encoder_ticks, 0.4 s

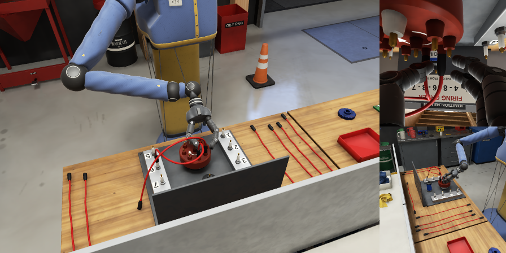R joints 58 43 -95 118 27 -79 -17, 821 -134 145, 87 -8 -49, 12 99 4, 31, tips 0 -27 177, 15 26 178, -15 26 178. Torso joints 830. Base. Camera 1603 -412 1003, -72 20 -67, 30 95 -4
2713,2538,971,3388,2352,1154,1854,31,0,-27,177,15,26,178,-15,26,178,830,0,0,2048

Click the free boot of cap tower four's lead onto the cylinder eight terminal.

2671,2527,998,3381,2487,1164,1703,30,0,-28,177,15,26,178,-15,26,179,831,0,0,2048
